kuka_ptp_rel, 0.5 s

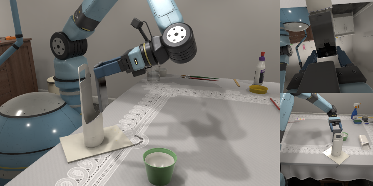R joints 56 45 -30 91 -31 98 -45, 163 -581 242, -79 51 -33, -54 -84 0, 67. Camera -20 -1235 405, 39 86 -33, 91 -42 -1

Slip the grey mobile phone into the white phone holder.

PTP_REL {A1 0.23, A2 0.51, A3 -0.69, A4 2.33, A5 -1.66, A6 -0.86, A7 0.40}
GRIP(56.7)
